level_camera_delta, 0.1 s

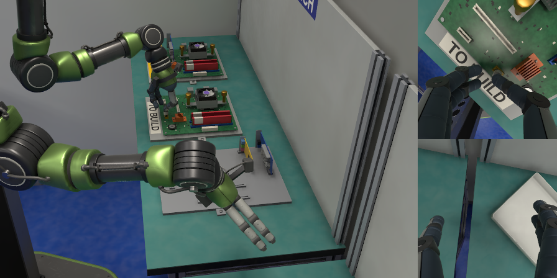R 103 754 761, 61 79 -4, 28 -25 -93, 126, tips 0 -75 146, 12 74 147, -12 74 147. L -130 870 1401, -8 98 19, 75 19 -63, 14, tips 0 15 144, 12 -16 147, -12 -16 146. Base. Camera 920, 1 58 81, 100 -2 0

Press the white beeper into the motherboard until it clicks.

R501500501500500500500 L495515500500500501506t500506503i500500500m500500500
